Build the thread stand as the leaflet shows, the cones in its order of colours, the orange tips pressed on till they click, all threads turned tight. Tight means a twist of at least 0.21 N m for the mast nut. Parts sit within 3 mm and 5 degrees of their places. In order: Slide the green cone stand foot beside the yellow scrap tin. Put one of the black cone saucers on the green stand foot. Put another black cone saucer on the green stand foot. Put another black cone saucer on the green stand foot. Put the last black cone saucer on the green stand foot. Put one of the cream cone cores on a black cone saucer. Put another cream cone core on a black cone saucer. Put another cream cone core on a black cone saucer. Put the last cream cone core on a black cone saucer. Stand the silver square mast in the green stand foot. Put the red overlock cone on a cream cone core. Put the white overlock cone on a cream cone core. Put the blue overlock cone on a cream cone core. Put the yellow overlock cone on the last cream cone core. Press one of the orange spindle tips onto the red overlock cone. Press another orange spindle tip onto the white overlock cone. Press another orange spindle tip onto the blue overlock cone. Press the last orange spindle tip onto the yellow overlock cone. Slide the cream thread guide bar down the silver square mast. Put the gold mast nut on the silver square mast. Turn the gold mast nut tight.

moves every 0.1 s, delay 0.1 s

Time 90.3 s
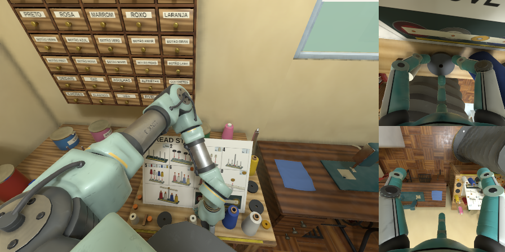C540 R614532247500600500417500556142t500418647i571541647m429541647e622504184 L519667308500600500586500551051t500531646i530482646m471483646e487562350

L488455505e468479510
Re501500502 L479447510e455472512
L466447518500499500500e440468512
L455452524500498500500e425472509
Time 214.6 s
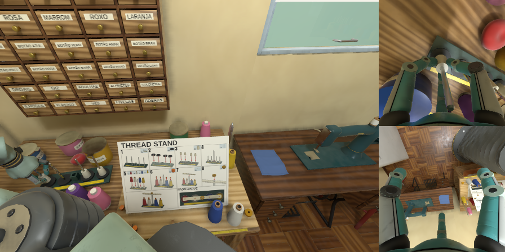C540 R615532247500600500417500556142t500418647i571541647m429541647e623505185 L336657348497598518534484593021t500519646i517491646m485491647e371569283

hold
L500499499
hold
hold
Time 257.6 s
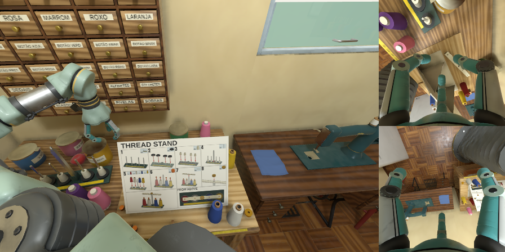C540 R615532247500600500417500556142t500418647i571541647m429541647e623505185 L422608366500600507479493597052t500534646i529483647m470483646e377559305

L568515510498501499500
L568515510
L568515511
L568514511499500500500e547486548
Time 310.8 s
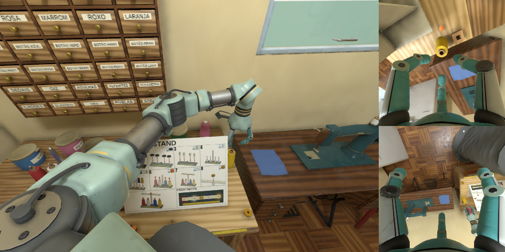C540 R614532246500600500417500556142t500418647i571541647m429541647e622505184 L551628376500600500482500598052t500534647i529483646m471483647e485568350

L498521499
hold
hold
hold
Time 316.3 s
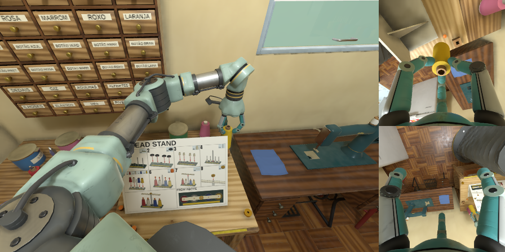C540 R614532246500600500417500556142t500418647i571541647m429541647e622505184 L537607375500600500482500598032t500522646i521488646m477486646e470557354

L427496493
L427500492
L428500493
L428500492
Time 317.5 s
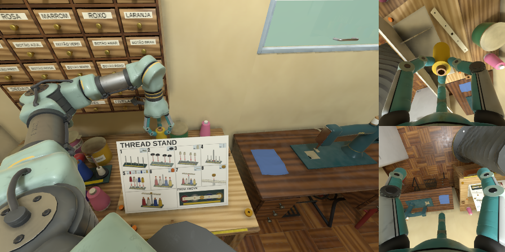C540 R614531247500600500417500556142t500418647i571541647m429541647e622504184 L468605368500600500482500598032t500522646i521488646m477486646e405556338

L428499492
L428500492
L428500492
L429500492
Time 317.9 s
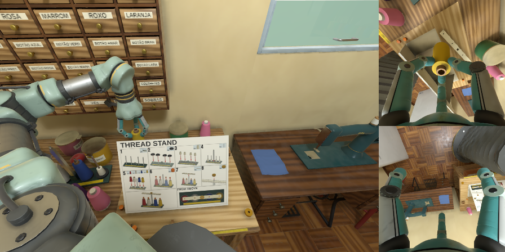C540 R614531247500600500417500556142t500418647i571541647m429541647e622504184 L445605366501600500483500598032t500522646i521488646m477486646e389554323

L429499492
L429499492
L428499492
L429500492
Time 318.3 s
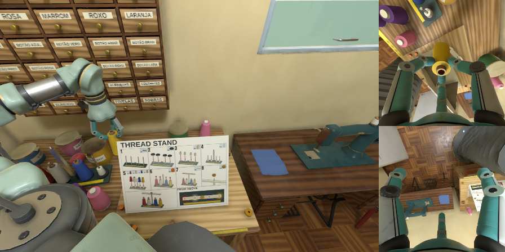C540 R614531247500600500417500556142t500418647i571541647m429541647e622504185 L421606364501600500483501599032t500522646i521488646m477486646e379551308

L434500492
L442502493
L459508494
L476513496
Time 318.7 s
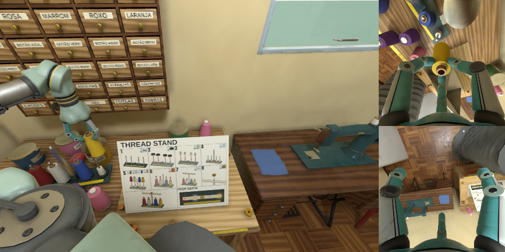C540 R615531247500600500417500556142t500418647i571541647m429541647e623504185 L400606362501600499483501598032t500522646i521488646m477486646e374548297

L490511498
hold
L499501499
hold
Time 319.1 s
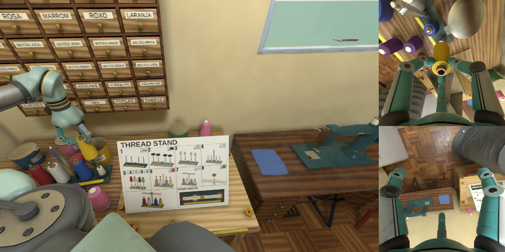C540 R615531247500600500417500556142t500418647i571541647m429541647e623504185 L393610362500600499483501598032t500522646i521488646m477486646e373548295

hold
hold
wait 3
L502498498
L503498498
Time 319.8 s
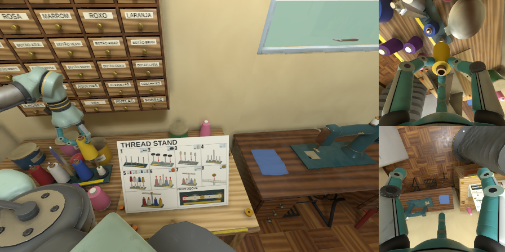C540 R615531247500600500417500556142t500418647i571541647m429541647e623504185 L393610362500600500483500598032t500522646i521488646m477486646e373548295

hold
hold
hold
L501506497
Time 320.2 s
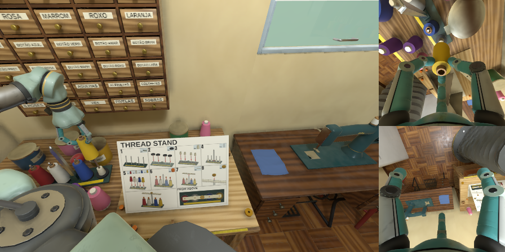C540 R615531247500600500417500556142t500418647i571541647m429541647e623504185 L394610362500600500483500598032t500522646i521488646m477486646e373548295

L501514496
L501525496501500500500t499485494i481510491m520512490
L501532496
L501539497
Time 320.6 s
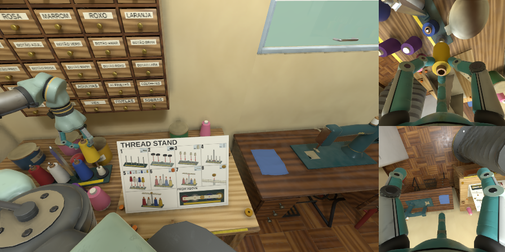C540 R615531247500600500417500556142t500418647i571541647m429541647e623504185 L394616361500600500483500598032t500522646i520488646m477486646e373549295

L501543497e501512507
L501544498e502512508
L501542498e502511509
L500537498
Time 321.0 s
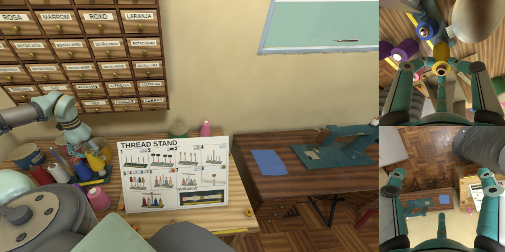C540 R615532247500600500417500556142t500418647i571541647m429541647e623505185 L394631361500600500483500598032t500522647i520488646m477486646e373553296

L500531498
L500523498
L500516498
L500509499
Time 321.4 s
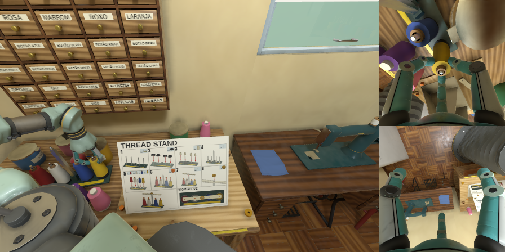C540 R615532247500600500417500556142t500418647i571541647m429541647e623505185 L394642361500600500483500598032t500522647i520488646m477486646e374555299

hold
hold
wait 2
Lt500492497i490505496m511506496
L501497498t500499500i499500500m501500500
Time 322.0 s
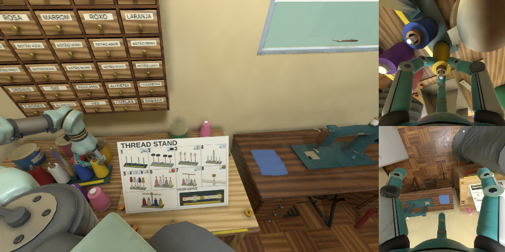C540 R615532247500600500417500556142t500418647i571541647m429541647e623505185 L394644361500600500483500598032t500522647i520488646m477486646e374555300

L501496498t500502500i501499500m499499500
L500494498t500503500i502499500m498499500
L500484499t500504499i503499499m497499499
L500471499t500509500i507496500m493497500
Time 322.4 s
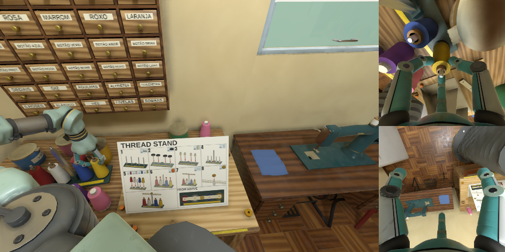C540 R615532247500600500417500556142t500418647i571541647m429541647e623505185 L394643361500600500483500598038t500525647i522486646m475485647e374555299

L501456499t500509500i506497500m494497500
L503445498m497499500e496492489
L510438499i502499500e498493494
L520437501
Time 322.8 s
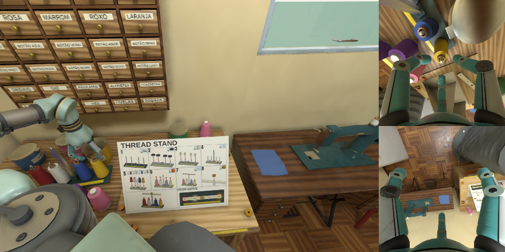C540 R615532247500600500417500556142t500418647i571541647m429541647e623505185 L395629361500600501483500598052t500534647i528484646m470483647e373553296

L535445503
L549457505i501500500
L560474507
L566487507
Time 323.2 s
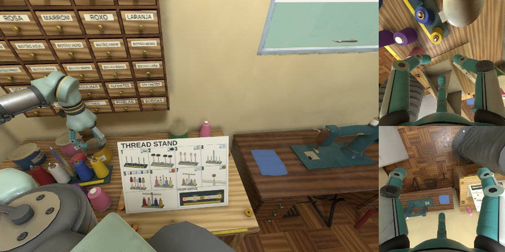C540 R615532247500600500417500556142t500418647i571541647m429541647e623505185 L406612363500600501483499598052t500534647i529483646m470483647e374551298

L569496507
L570501507
L570503508500500500500
L570504507
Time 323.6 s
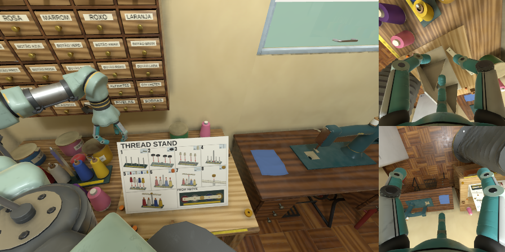C540 R615532247500600500417500556142t500418647i571541647m429541647e623505185 L428611365500600500483500598053t500534647i529483646m470483647e380552311

L570503507
L570503507
L570503507
L570504508
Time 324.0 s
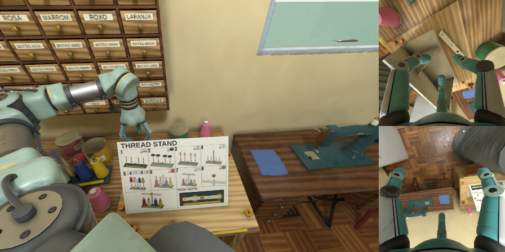C540 R614532247500600500417500556142t500418647i571541647m429541647e623505184 L451613368500600500483500598053t500534647i529483646m470483647e392556326

L570504508e553508542
L569504508e556505539
L569503507e560506536
L569503507e563505533
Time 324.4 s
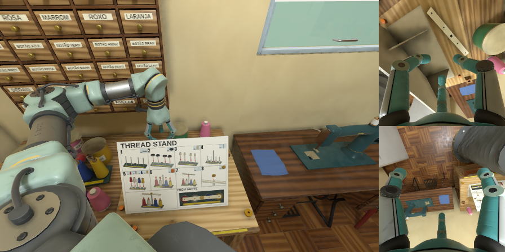C540 R614532247500600500417500556142t500418647i571541647m429541647e622505184 L474614371500600500482500598053t500534647i529483646m470483647e408558340

L570503508e565508529
L570504508e566507525
L570504508
L569504507500499500500
